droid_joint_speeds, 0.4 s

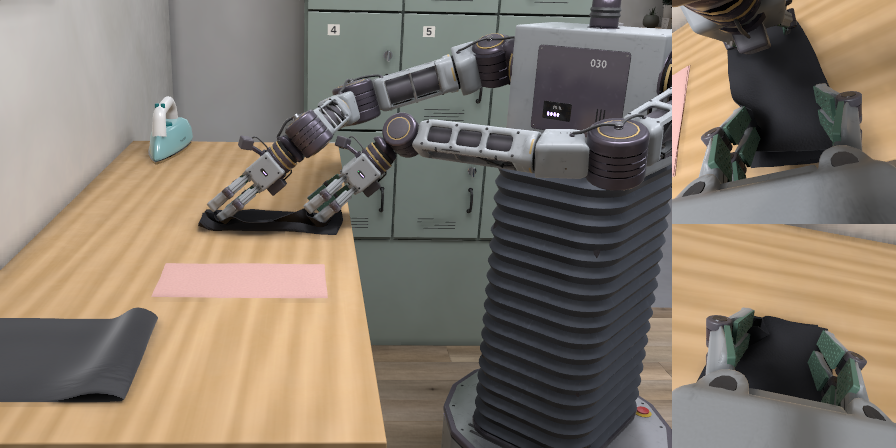R joints 62 49 -65 85 24 -80 -91, 758 -435 915, 55 -51 -66, -75 -65 -13, 82. L joints 74 -2 -86 75 -139 51 37, 626 -295 916, 54 -52 -66, -76 -65 -11, 82. Torso joints 303. Camera 1660 709 1379, -70 -64 -33, -68 73 2

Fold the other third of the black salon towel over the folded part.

[0.09, -0.11, 0.00, -0.15, 0.01, -0.04, -0.10, 0.24, 0.03, 0.08, 0.04, 0.06, 0.07, 0.01, -0.05, 0.24, 0.000]
